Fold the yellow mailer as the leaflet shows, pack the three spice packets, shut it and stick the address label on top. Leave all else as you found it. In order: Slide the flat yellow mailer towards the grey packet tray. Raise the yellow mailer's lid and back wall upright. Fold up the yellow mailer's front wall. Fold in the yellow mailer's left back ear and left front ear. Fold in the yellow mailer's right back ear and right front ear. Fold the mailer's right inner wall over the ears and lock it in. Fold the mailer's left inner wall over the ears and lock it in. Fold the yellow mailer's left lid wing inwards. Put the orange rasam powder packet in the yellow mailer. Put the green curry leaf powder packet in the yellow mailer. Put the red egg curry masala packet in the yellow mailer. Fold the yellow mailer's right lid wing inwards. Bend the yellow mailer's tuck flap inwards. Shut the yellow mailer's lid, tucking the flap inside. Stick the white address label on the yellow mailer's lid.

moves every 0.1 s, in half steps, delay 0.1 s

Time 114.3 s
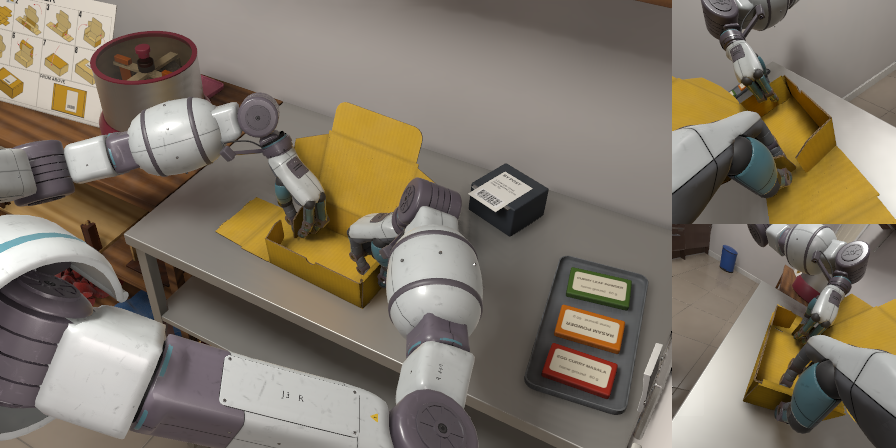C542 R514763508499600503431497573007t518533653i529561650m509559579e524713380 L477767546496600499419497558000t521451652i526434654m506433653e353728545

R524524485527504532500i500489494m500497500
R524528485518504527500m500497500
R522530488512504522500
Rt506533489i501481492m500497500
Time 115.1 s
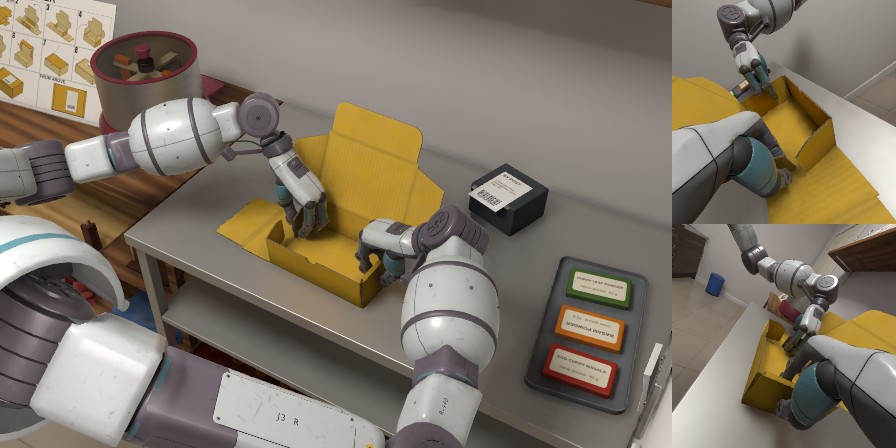C542 R515762507486597518434477571004t519538653i532565653m508560580e522717373 L478767546496600500419497558000t521451652i526434654m506433653e353728545

hold
R507538500485502497500
R502544504474502485500
R498550506467502481500
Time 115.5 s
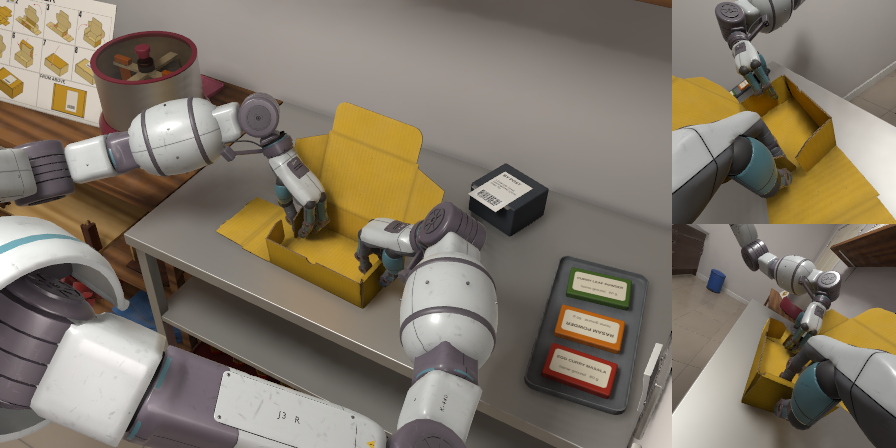C542 R515762507493599511433487573003t519539653i532565653m509558578e523715375 L478767546496600500419497558000t521451652i526434654m506433653e353728545

R497556508466500480500m500498501
R496560507467500478500
R496564507468500479500
R498564506473500482500
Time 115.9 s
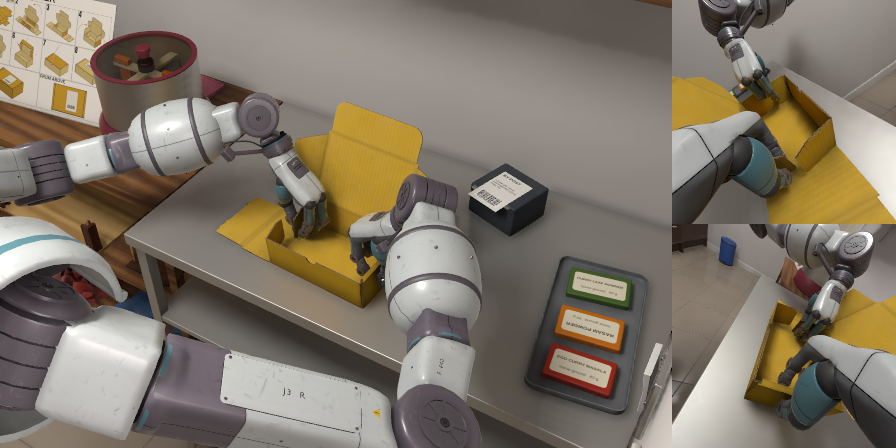C542 R515764507508599493434511574002t518538653i532565652m509557576e525711383 L478767546496600500419497558000t521451652i526434654m506433653e353728545

R501560506478498486500
R503552502486498493500
Ri498489494
R504522501501500503500
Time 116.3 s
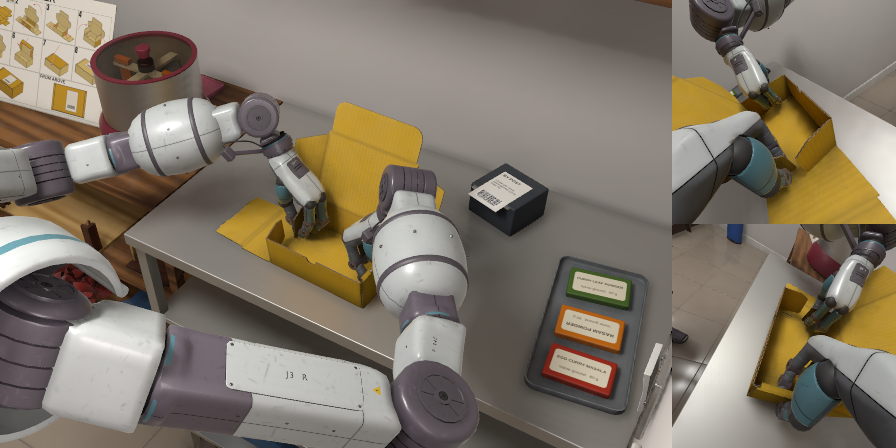C542 R514768508518597481436526572000t517537653i531558649m509557578e525711391 L478767546496600500419497558000t521451652i526434654m506434653e353728545

R506512499502500504500e501496488
R506504499503500507500e503494485
R507496500507500507500
R508492498509500508500
